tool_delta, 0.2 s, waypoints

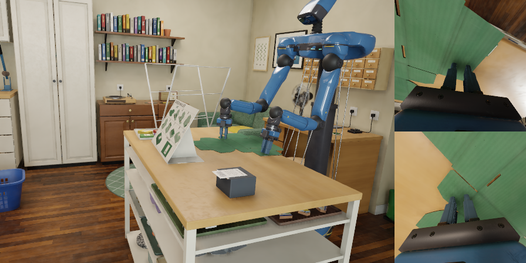R 195 464 1924, 0 100 0, 95 0 -31, 20. L 403 461 1608, -21 97 -14, 55 0 -83, 20. Base. Camera 1309, 1 22 98, 100 -5 0

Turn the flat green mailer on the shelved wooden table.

R499499503500500497500 L512500503499501497501 B500500500
